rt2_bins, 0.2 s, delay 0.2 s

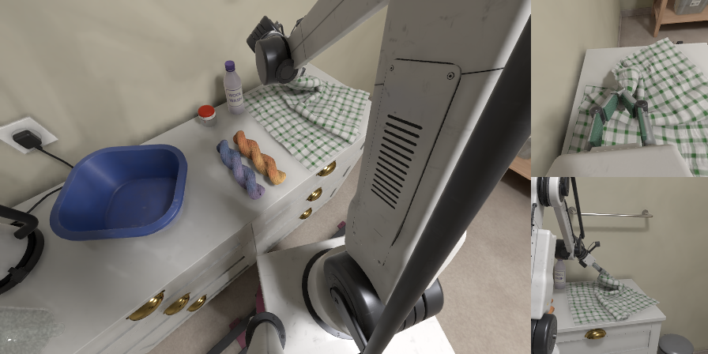R 713 -80 952, 44 -59 -68, -81 -59 0, 3. Camera 46 186 1386, 51 -11 -86, -21 -98 0

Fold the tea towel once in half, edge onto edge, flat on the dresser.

0 116 153 110 118 122 130 255
